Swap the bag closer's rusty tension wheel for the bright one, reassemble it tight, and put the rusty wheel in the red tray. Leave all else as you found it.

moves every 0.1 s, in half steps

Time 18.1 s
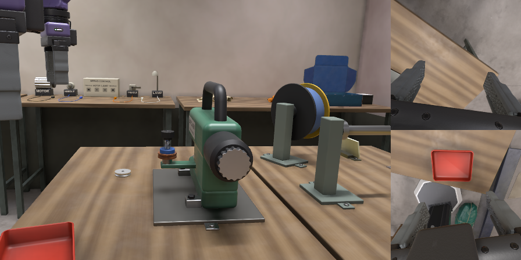C511 R446514344500600500553500415094e430437264 L417512452500600500446500584094e351411430

hold
B505500499
B517500497
B533500493
B546500490
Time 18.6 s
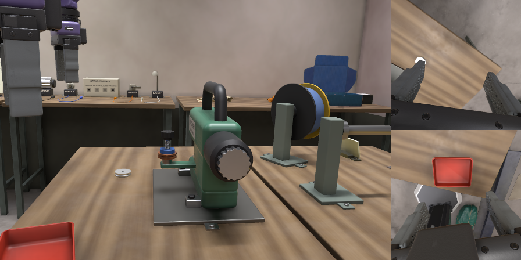C511 R451513346501600501552500415094e435437267 L423511454501600500447500585094e357411434

B553499489
B553499489
B546500491
B533500495
B517500496
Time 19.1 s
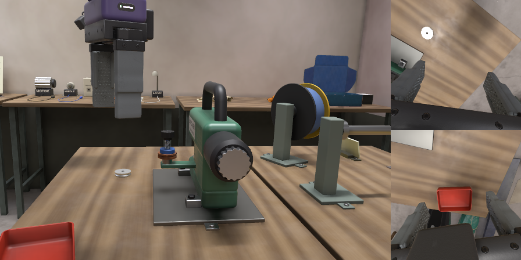C511 R475514356499600500549500413094e454437277 L451513465499600500450500587094e382411446

hold
hold
hold
hold
hold
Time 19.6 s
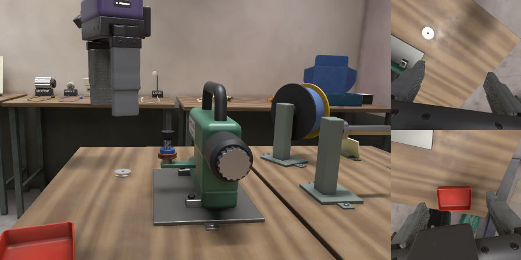C511 R474514355500600500549500413094e454437277 L450512464500600500450500587094e383411446

L508504494500510500460
L511504482500524500460
L524508463500548500464
L539514444500574500500
L556522426500600500500
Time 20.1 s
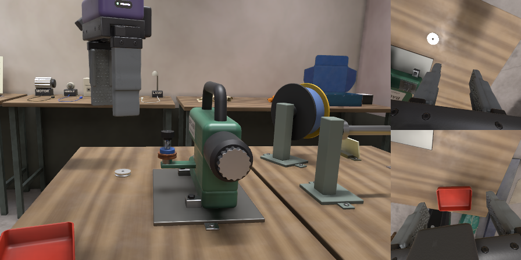C511 R474514355500600500549500413094e455437277 L455514458500600500477500597047e385413447

L568526410500620500500
L575528399500634500500
L576528396500640500500
L577528394498642500500
L577528394499642498500
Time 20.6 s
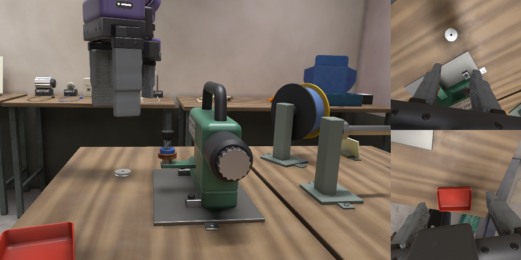C511 R474514355500600500549500413094e455437277 L468519440499600501556500583047e395423447

L577530394499640498500
L574530395499638498500
L568526404498628500500
L561522416500612500500
L545518437500584498500
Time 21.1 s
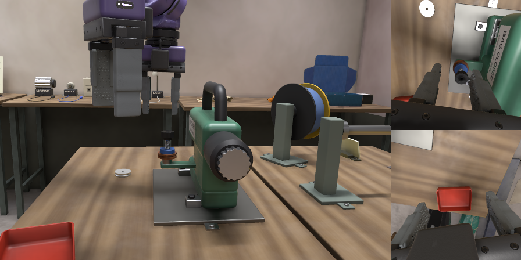C511 R474514355500600500549500413094e455437277 L482524420499600500600501505047e407439442

L531512458500558498500
L517508475499532498500
hold
hold
L502500500500502500500
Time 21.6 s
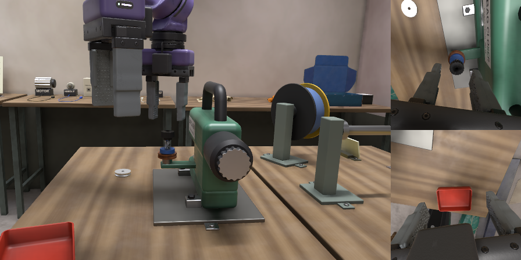C511 R474514355500600500549500413094e455437277 L486526415500600500598500479047e410445439

hold
hold
hold
L498502500500518500500
L500506498500542500500
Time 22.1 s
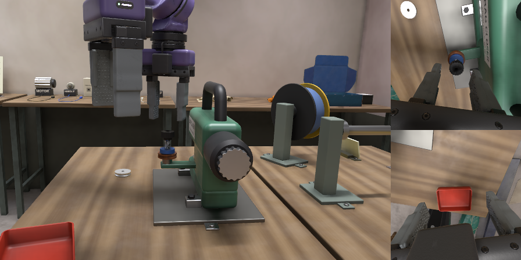C511 R474514355500600500549500413094e455437277 L486526415500600500597500477047e410445439

L501514496500576500500
L503520497500606500500e506534518
L501526496500626500500e504540524
L501526496500634500500
L500528498500638500500
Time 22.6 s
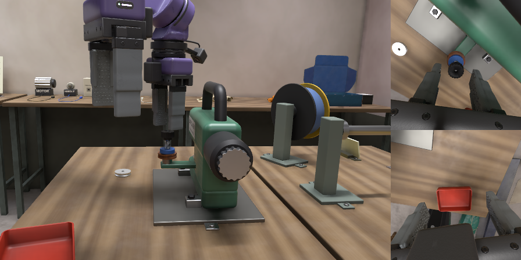C511 R474514355500600500549500413094e454437277 L486530414500600500552501415047e411451442

L500526500500634500500
L500522500498616500500
L500518500498590500500
L500510500500556500500
L500506500500528498500
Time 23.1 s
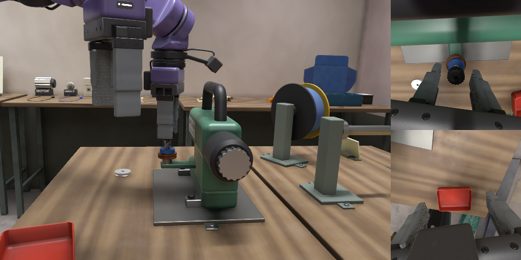C511 R474514355500600500549500413094e454437277 L487534414500600500488500401047e411457444

hold
hold
hold
hold
L500498502500474500460
L500498502500446500460
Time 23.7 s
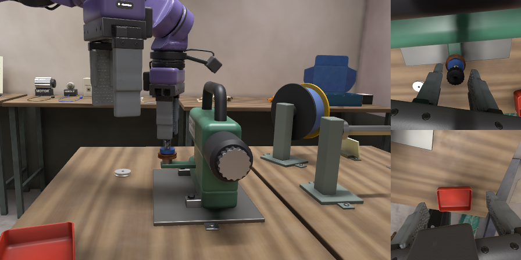C511 R474514355500600500549500413094e454437277 L487534414500600500488500401026e411457444

L500498502500406500474e500488494
L500498502500374500500
L500498500500352500500
L500498500500342500500
L500498500500338500500
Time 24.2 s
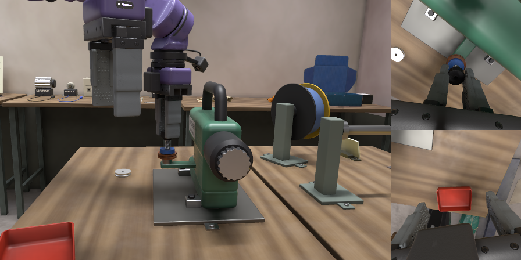C511 R474514355500600500549500413094e455437277 L486534414500600500565500424025e412453441

L500498500500338500500
L500498500500338500500
L500498500500336500500e500482475
L500498500500336500500e500488484
L500498500500336500500e499496496
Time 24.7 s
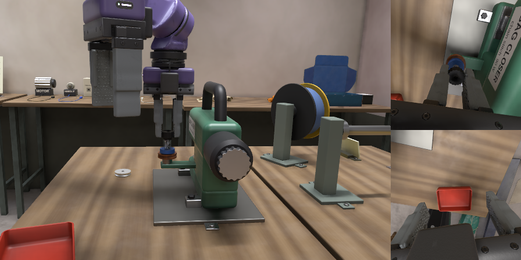C511 R474514355500600500549500413094e455437277 L486534414500600500597500526025e411449436

L500498500500338500500e500500500
L500498500500338500500e499498498
L500498500500338500500e498498500
L502498500500338500500e499498498
L502498500500338500500e500500500
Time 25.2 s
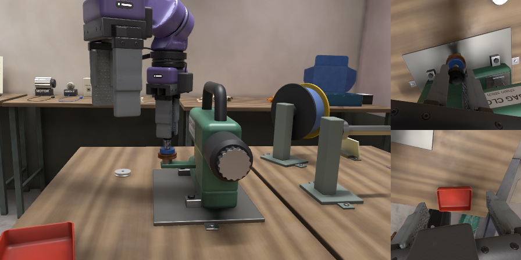C511 R474514355500600500549500413094e455437277 L486534414500600500530500595025e411448436

L502498500500336500500e499498498
L502498500500336500500e498498500
R500500500 L502498500500336500500e498498500
L501498502500338500500e500500502
L501498502500338500500e500498500
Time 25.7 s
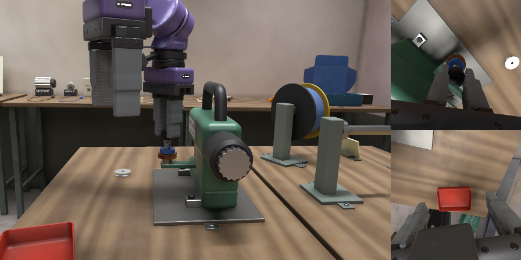C511 R474514355500600500549500413094e454437277 L486534414500600500420500560025e411448435

L501498502500338500500e500500502
L500498502500338500500
L500498502500340500500e500490484
L500498502500350500500
L500498502500392500500
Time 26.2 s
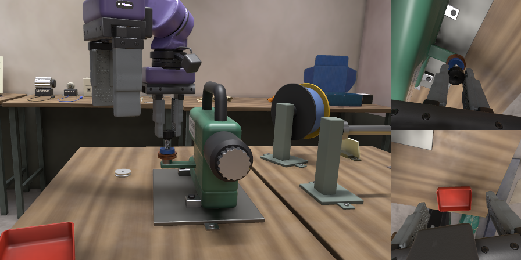C511 R474514355500600500549500413094e454437277 L486534414500600500406500465025e411447433

L500498502500438500500
hold
hold
hold
hold
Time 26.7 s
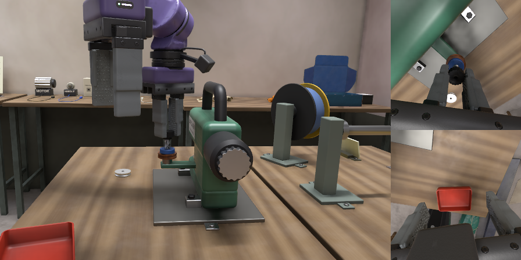C511 R474514355500600500549500413094e454437277 L486534414500600500426500433025e411446432

L500498502500524500511
L500498502500554500500
L500500500500594500500e502514523
L499502498500626500500
L500500500500648500500
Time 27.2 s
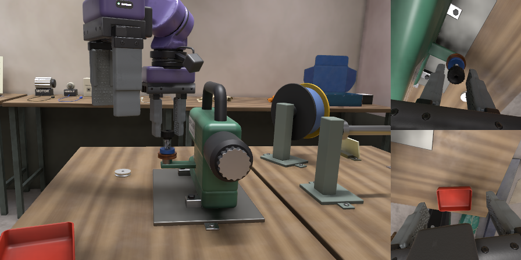C511 R474514355500600500549500413094e454437277 L486534414500600500405500469036e411447434

L500500500502658500500e500522531
L500500500500662500500
L500500500500662500500
L500500502500662500500e499526529
L500500502500662500500
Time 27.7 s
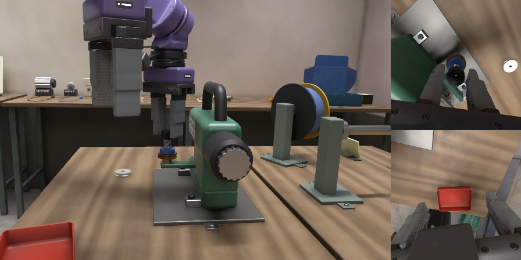C511 R474514355500600500549500413094e455437277 L486534414500600500430500571036e411452440

L500500500500662500500
L500500500500662500500e498530524
L500500500500662500500
L500500500500662500500
L500500502500662500500e499532518
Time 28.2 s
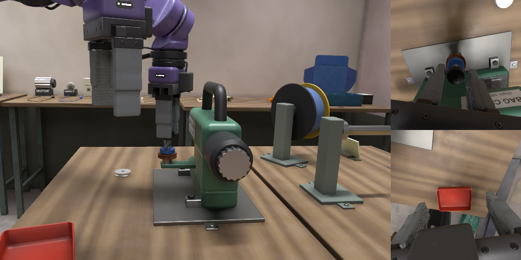C511 R474514355500600500549500413094e454437277 L487534414500600500533500594036e411457445

L500500500500662500500
L500500500500662500500
L500500500500662500500e497532514
L500500500500662500500
L500500500500662498500
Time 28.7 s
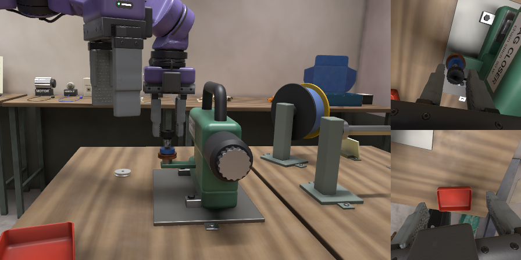C511 R474514355500600500549500413094e455437277 L487534414499600500599501511036e411463447

L500500502500662498500e497528514
L498500501500664500500
L500498500500664500500
L500500500500662500500e497528505
L500500500500660500500
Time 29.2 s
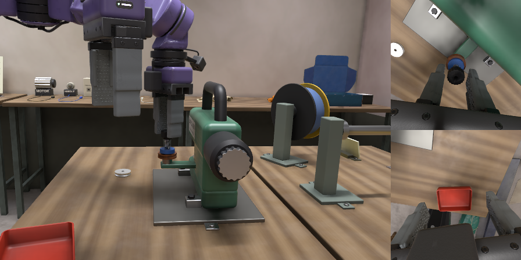C511 R474514355500600500549500413094e454437277 L486534414500600500562500421036e411468449

L500500500500648500500
L500498500500608500500
L500500500
L500500500500526500500
hold
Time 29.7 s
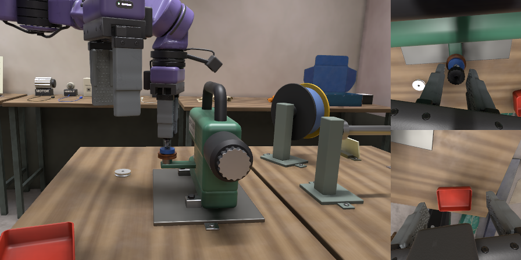C511 R474514355500600500549500413094e454438277 L487534414500600500487500401036e411471449

hold
hold
hold
L498500500500474500464e500506500
L498500500500446500500
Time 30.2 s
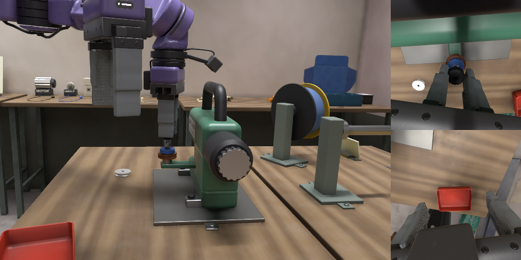C511 R474514355500600500549500413094e454438277 L487534414500600500491500400026e411471449

L500500502500404500500
L500500502500372500500
L500500502500352500500e500474500
L498500501500342500500
L500500500500340500500e501478496
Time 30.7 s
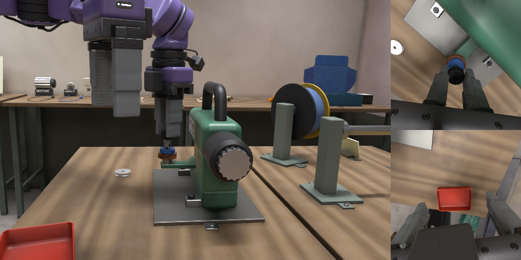C511 R474514355500600500549500413094e454437277 L486534414500600500565500424026e411468449

L500500500500338500500
L500500500500338500500
L500500500500338500500e502476492
L500500500500338500500
L500500500500336500500
